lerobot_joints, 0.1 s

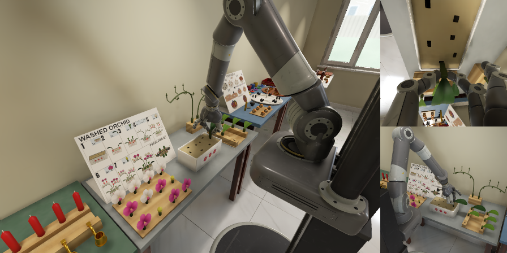R joints -26 34 -39 128 12 14 -27, 511 -151 129, 16 -32 -93, 99 8 15, 11, tips 0 -18 175, 30 95 176, 0 17 177, -30 95 176. Torso joints 752. Base. Camera 24 621 642, 56 -67 -48, -76 -65 3
{"j1.pos": -26.3, "j2.pos": 34.3, "j3.pos": -39.3, "j4.pos": 128.3, "j5.pos": 11.6, "j6.pos": 14.5, "j7.pos": -26.8, "grip.pos": 7, "thumb_x.pos": 0.0, "thumb_y.pos": -17.5, "thumb_z.pos": 175.3, "index_x.pos": 30.3, "index_y.pos": 94.8, "index_z.pos": 176.1, "middle_x.pos": 0.0, "middle_y.pos": 16.8, "middle_z.pos": 177.2, "ring_x.pos": -30.3, "ring_y.pos": 94.8, "ring_z.pos": 176.1, "t1.pos": 752.0, "forward.pos": 0.0, "left.pos": 0.0, "turn_left.pos": 0.0}

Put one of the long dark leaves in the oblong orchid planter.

{"j1.pos": -25.4, "j2.pos": 34.7, "j3.pos": -38.4, "j4.pos": 128.4, "j5.pos": 12.1, "j6.pos": 13.5, "j7.pos": -26.7, "grip.pos": 0, "thumb_x.pos": 0.0, "thumb_y.pos": 10.9, "thumb_z.pos": 160.2, "index_x.pos": 30.3, "index_y.pos": 94.5, "index_z.pos": 176.2, "middle_x.pos": 0.0, "middle_y.pos": -26.0, "middle_z.pos": 152.0, "ring_x.pos": -30.3, "ring_y.pos": 94.5, "ring_z.pos": 176.2, "t1.pos": 752.0, "forward.pos": 0.0, "left.pos": 0.0, "turn_left.pos": 0.0}
